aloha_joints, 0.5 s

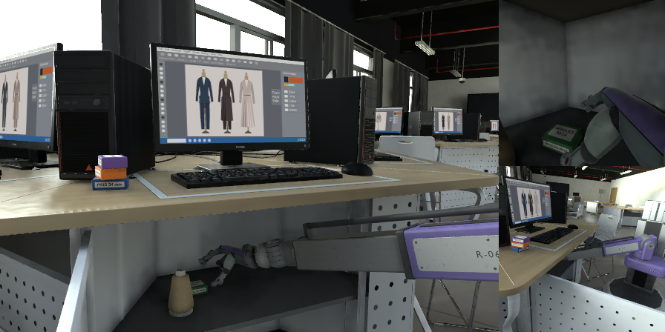R joints 58 74 279 82 -23 -46, 629 -710 58, 75 0 -66, 32 -88 36, 85, tips 15 -3 122, 24 97 121, 6 98 123, -9 32 79, -18 32 70. Torso joints 254. Camera 665 367 498, -15 -98 -11, -99 15 1
[1.015, 1.287, 0.279, 1.439, -0.409, -0.800, 0.92, 0.015, -0.003, 0.122, 0.024, 0.097, 0.121, 0.006, 0.098, 0.123, -0.009, 0.032, 0.079, -0.018, 0.032, 0.070, 0.254]

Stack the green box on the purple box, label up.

[0.996, 1.295, 0.309, 1.017, -0.469, -0.275, 0.75, 0.015, 0.005, 0.122, 0.024, 0.086, 0.123, 0.006, 0.090, 0.123, -0.009, 0.031, 0.077, -0.018, 0.032, 0.070, 0.254]
